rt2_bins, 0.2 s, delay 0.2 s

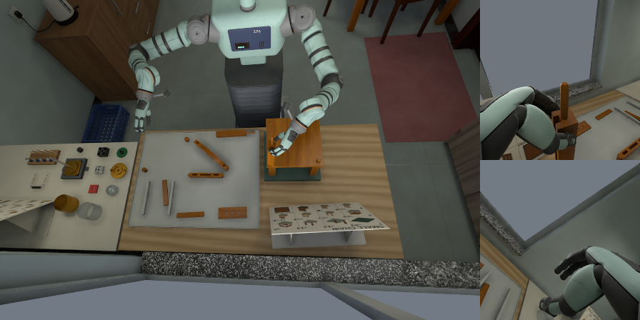R 521 -438 1164, 38 -24 -89, 89 -16 42, 41, tips 13 12 104, 18 66 105, 3 66 105. L 614 83 1134, -4 -70 -71, -99 12 -7, 22, tips 10 -20 104, 17 -54 105, 5 -54 106. Base. Camera 1016 74 2007, -37 -12 -92, -2 99 -12

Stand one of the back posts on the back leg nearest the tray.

0 128 128 128 128 128 128 127 128 128 128 128 128 128 128 128 128 128 128 129 130 134 136 234 129 128 128 128 128 128 128 128 128 128 128 128
